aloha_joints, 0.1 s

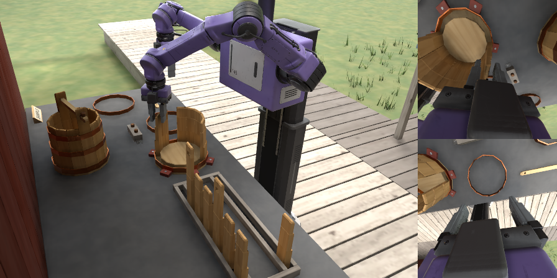R joints 136 77 67 138 -25 -121 111, 330 -250 1053, 0 0 -100, -16 -99 0, 94. L joints 135 -10 41 83 -6 -68 112, 483 -49 966, 0 0 -100, 68 -74 0, 30. Torso joints 730. Base. Camera 1002 1007 1595, -49 -70 -52, -82 57 1
[2.355, -0.183, 0.710, 1.442, -0.112, -1.194, 1.958, 0.32, 2.376, 1.343, 1.177, 2.403, -0.443, -2.113, 1.933, 1.00, 0.730, 0.000, 0.000, 0.000]

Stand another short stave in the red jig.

[2.399, -0.162, 0.728, 1.435, -0.073, -1.258, 1.966, 0.32, 2.376, 1.344, 1.177, 2.404, -0.443, -2.113, 1.934, 1.00, 0.730, 0.000, 0.000, -0.001]
